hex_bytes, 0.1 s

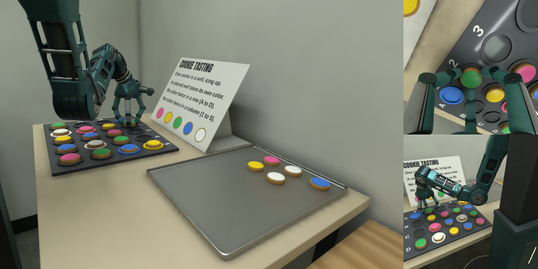R -259 265 864, 0 100 0, -72 0 -70, 44, tips 0 -30 152, 27 16 152, -26 15 152. Base. Camera 296, 2 33 94, 100 -5 0

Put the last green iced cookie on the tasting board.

800800800800800800AC08007EA8018008008007E88117FE800800800
